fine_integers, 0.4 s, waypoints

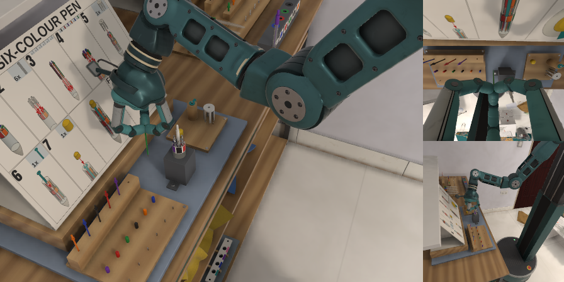R 528 -41 170, 0 0 -100, -44 -90 0, 0, tips 0 -8 136, 9 5 137, -7 4 137. Base. Camera 146 419 760, 32 -61 -73, -89 -46 0
52789,-4111,16957,-30588,7151,-60,49,0,-823,13612,856,494,13674,-652,376,13694,0,0,0

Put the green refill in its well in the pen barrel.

49548,-12629,20899,-30726,7182,7,0,0,-25,12973,-346,-207,12607,638,-318,12554,-2,0,3
